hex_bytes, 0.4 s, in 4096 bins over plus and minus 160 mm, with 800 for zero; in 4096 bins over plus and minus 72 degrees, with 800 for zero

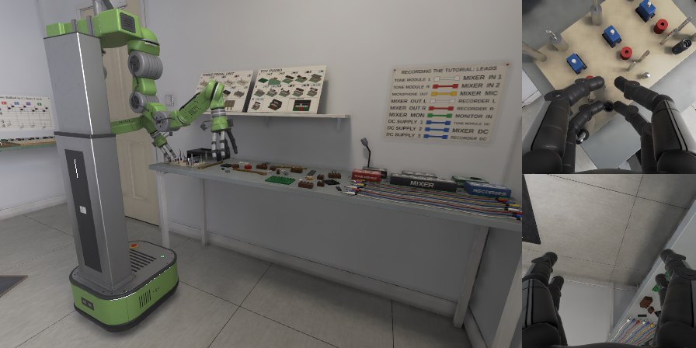R -144 165 1003, 18 98 -9, 23 5 97, 126, tips 18 -74 147, 18 74 147, -18 74 147, -18 -74 147. L -568 281 1530, 46 87 20, 40 0 -91, 11, tips 19 14 147, 18 -14 147, -18 -14 147, -18 13 147. Base. Camera 1107, 1 24 97, 100 -2 0

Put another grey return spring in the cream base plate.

8008008008008008000008008008008008008008008008008008008008017FC8087FE7FD802D0A80084B8008007B77FF8007827FB80086E817800800800
